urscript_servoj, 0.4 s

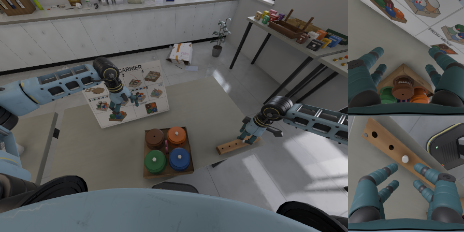R joints 94 72 -117 115 -99 68 72, 403 -313 87, 0 0 -100, -89 46 0, 28, tips 19 -22 131, 19 22 131, -19 22 131, -19 -22 131. L joints 81 62 -89 105 -96 84 10, 464 278 152, 0 0 -100, 83 -55 0, 79, tips 19 48 131, 19 -47 131, -19 -48 131, -19 48 131. Torso joints 736. Base. Head 6 56. Camera 124 7 629, 55 6 -83, 10 -100 0
servoj([1.6428, 1.2568, -2.0468, 2.0042, -1.7320, 1.1930, 1.2504]) # right
rq_move(192) # right
set_thumb([0.019, -0.022, 0.131]) # right
set_index([0.019, 0.022, 0.131]) # right
set_middle([-0.019, 0.022, 0.131]) # right
set_ring([-0.019, -0.022, 0.131]) # right
servoj([1.4140, 1.0848, -1.5550, 1.8350, -1.6753, 1.4687, 0.1677]) # left
rq_move(75) # left
set_thumb([0.019, 0.048, 0.131]) # left
set_index([0.019, -0.047, 0.131]) # left
set_middle([-0.019, -0.048, 0.131]) # left
set_ring([-0.019, 0.048, 0.131]) # left
set_torso([0.736])
set_base([0.000, 0.000, 0.0000])
set_head([0.0997, 0.9801])

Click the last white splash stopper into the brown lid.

servoj([1.5577, 1.2002, -2.0714, 1.9358, -1.7771, 1.0968, 1.2642]) # right
rq_move(226) # right
set_thumb([0.019, -0.017, 0.131]) # right
set_index([0.019, 0.013, 0.131]) # right
set_middle([-0.019, 0.016, 0.131]) # right
set_ring([-0.019, -0.014, 0.131]) # right
set_index([0.019, -0.048, 0.131]) # left
set_middle([-0.019, -0.049, 0.131]) # left
set_base([0.000, 0.000, 0.0001])
